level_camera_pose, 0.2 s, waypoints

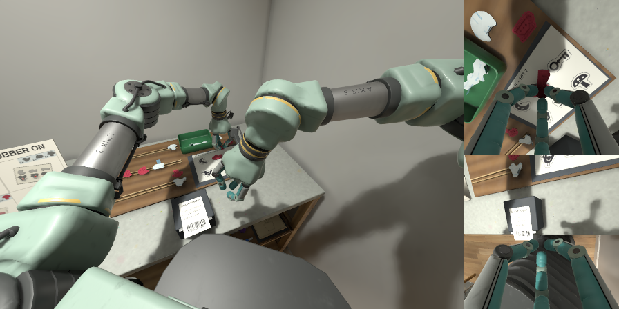R -8 338 240, -31 95 8, 92 32 -23, 13, tips 0 -15 147, 12 7 147, -12 7 147. L -51 459 568, 1 100 1, 100 -1 -4, 14, tips 0 13 146, 13 -8 146, -15 -7 146. Base. Camera 539, 0 67 74, 100 0 0
R498585310469595508592532477013t500500500i500500500m500500500 L487615392501600501600499496014t500500500i500500500m500500500 B500500500

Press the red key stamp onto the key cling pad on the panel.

Rt500499500i501501500 L491616393500600500590500456000t500493497i490507494m511505494
